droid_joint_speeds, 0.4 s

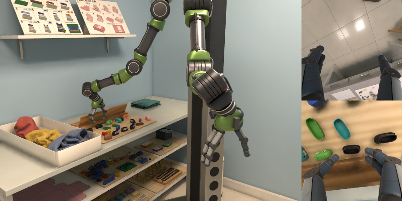R joints 23 20 51 -30 -98 -48, 458 -441 71, 0 0 -100, 89 46 0, 63, tips 0 -41 146, 12 39 147, -12 40 147. L joints 65 32 68 -39 -113 -76, 253 741 270, 0 0 -100, -100 0 0, 126, tips 0 75 145, 12 -74 147, -12 -74 147. Torso joints 815. Base. Camera 732 1392 632, -33 -92 -23, -94 34 -1

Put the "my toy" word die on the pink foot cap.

[0.01, 0.14, -0.43, 0.02, 0.27, 0.14, 0.62, 0.000, 0.016, 0.000, 0.000, -0.016, 0.000, 0.000, -0.016, 0.000, 0.00, 0.00, 0.00, 0.00, 0.00, 0.00, 0.00, 0.000, 0.000, 0.000, 0.000, 0.000, 0.000, 0.000, 0.000, 0.000, 0.000, 0.000, 0.000, 0.000]
